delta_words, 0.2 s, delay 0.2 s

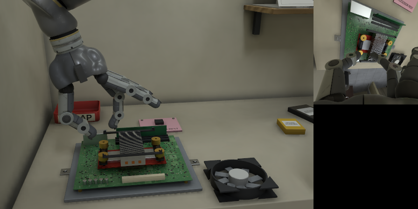R -122 279 650, 28 96 9, 90 -29 31, 27, tips 0 -26 176, 30 124 157, 0 24 178, -30 123 158. Base. Camera 398, 0 34 94, 100 0 0

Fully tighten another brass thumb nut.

R right 4 down 4 near 20 ccw 35 open 1t500500500i500500500m500500500r500501499 B500500500
